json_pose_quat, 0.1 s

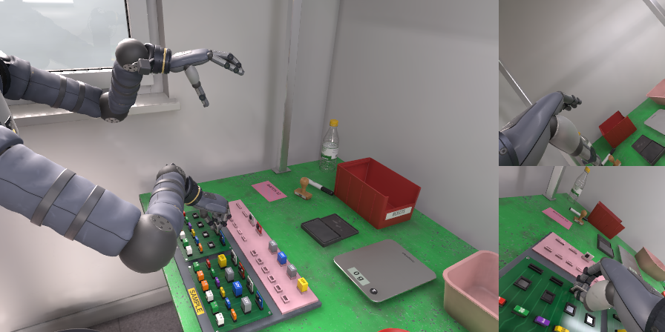R 548 -57 797, 8 2 -100, 99 -7 8, 1, tips 15 40 124, 25 55 125, 7 56 125, -10 43 56, -22 42 51. L 585 -26 1192, 65 -18 -74, -71 20 -67, 96, tips 15 12 123, 21 -106 124, 4 -106 125, -13 -107 122, -28 -104 102. Base. Camera 239 -823 1421, 42 78 -46, 89 -46 3
{"right": {"position": [0.548, -0.057, 0.797], "rotation": [0.021, 0.732, 0.680, 0.034], "gripper": 0.001, "thumb": [0.015, 0.040, 0.124], "index": [0.025, 0.055, 0.125], "middle": [0.007, 0.056, 0.125], "ring": [-0.010, 0.043, 0.056], "little": [-0.022, 0.042, 0.051]}, "left": {"position": [0.585, -0.026, 1.192], "rotation": [0.216, -0.563, 0.744, -0.287], "gripper": 0.096, "thumb": [0.015, 0.012, 0.123], "index": [0.021, -0.106, 0.124], "middle": [0.004, -0.106, 0.125], "ring": [-0.013, -0.107, 0.122], "little": [-0.028, -0.104, 0.102]}, "base": [0.000, 0.000, 0.000]}

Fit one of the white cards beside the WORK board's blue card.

{"right": {"position": [0.548, -0.057, 0.798], "rotation": [0.019, 0.732, 0.680, 0.028], "gripper": 0.002, "thumb": [0.015, 0.038, 0.124], "index": [0.025, 0.056, 0.125], "middle": [0.007, 0.057, 0.125]}, "left": {"position": [0.587, -0.026, 1.191], "rotation": [0.215, -0.563, 0.745, -0.287]}}
